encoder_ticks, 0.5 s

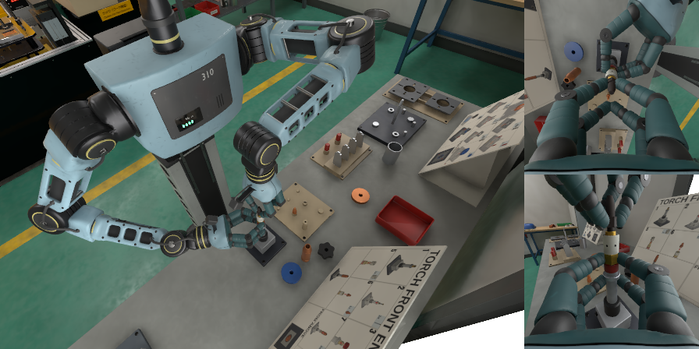R joints -27 39 -22 121 -43 24 153, 356 -49 139, 53 85 0, 85 -53 -1, 10, tips 19 -14 131, 19 12 130, -19 13 131, -19 -13 131. L joints 104 13 -102 108 -80 78 -83, 357 -27 207, 0 0 -100, -100 -8 0, 6, tips 19 11 130, 19 -11 130, -19 -6 128, -19 4 128. Torso joints 760. Base. Camera 621 -243 782, -47 39 -79, 70 72 -6
1741,2496,1793,3427,1553,2324,3784,10,19,-14,131,19,12,130,-19,13,131,-19,-13,131,3226,2198,892,3275,1137,2940,1104,6,19,11,130,19,-11,130,-19,-6,128,-19,4,128,760,0,0,2048

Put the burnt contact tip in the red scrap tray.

1737,2499,1794,3429,1552,2324,3782,0,19,9,120,19,-28,98,-19,-27,100,-19,28,96,3272,2152,864,3279,1176,2897,2027,0,19,-15,115,19,26,102,-19,25,104,-19,-27,103,761,0,0,2048
